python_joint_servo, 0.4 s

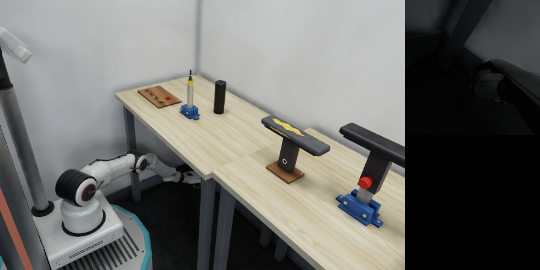R joints -26 100 40 -115 30 122, 834 276 8, 27 -3 -96, 96 -10 27, 0, tips 46 111 134, 41 156 173, 7 57 91, -14 54 83, -31 54 77. Torso joints 22. Base. Camera -121 -982 1424, 53 66 -53, 80 -60 4
arm.servo_j([-0.446, 1.745, 0.693, -2.002, 0.522, 2.126])
arm.gripper.move(0.000)
arm.move_thumb(0.046, 0.111, 0.134)
arm.move_index(0.041, 0.156, 0.173)
arm.move_middle(0.007, 0.057, 0.091)
arm.move_ring(-0.014, 0.054, 0.083)
arm.move_little(-0.031, 0.054, 0.077)
torso.move(0.022)
base.move(0.000, 0.000, 0.000)

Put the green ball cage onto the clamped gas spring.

arm.servo_j([-0.444, 1.749, 0.688, -2.009, 0.522, 2.133])
arm.move_index(0.041, 0.156, 0.172)
